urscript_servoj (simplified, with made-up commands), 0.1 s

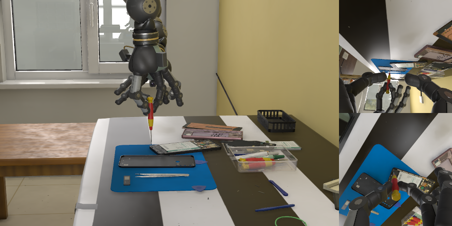R joints 86 -5 -110 109 -71 -14 159, 328 85 805, 6 5 -100, 72 69 8, 6, tips 0 -13 144, 23 78 145, 0 10 146, -23 78 145. L joints 76 80 -120 112 -29 24 -63, 347 263 786, 0 -71 -70, 100 0 0, 29, tips 0 25 129, 23 -102 129, 0 -22 131, -23 -103 129. Torso joints 725. Base. Camera 307 -1061 1051, 6 97 -22, 100 -6 0
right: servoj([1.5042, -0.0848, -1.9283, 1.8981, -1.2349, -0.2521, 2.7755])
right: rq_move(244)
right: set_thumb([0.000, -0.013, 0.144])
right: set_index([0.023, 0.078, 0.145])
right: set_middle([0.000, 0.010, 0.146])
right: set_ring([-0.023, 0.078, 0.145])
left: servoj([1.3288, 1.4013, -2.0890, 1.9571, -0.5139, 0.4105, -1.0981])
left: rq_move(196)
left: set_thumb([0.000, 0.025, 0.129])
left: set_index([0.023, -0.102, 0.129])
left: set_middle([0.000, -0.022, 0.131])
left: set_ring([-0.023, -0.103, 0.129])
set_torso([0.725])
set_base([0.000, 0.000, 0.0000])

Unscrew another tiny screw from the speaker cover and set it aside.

right: servoj([1.4972, -0.0845, -1.9345, 1.8919, -1.2303, -0.2582, 2.7688])
right: rq_move(255)
right: set_thumb([0.000, 0.006, 0.135])
right: set_middle([0.000, -0.019, 0.129])
left: set_middle([0.000, -0.022, 0.130])
left: set_ring([-0.023, -0.102, 0.130])
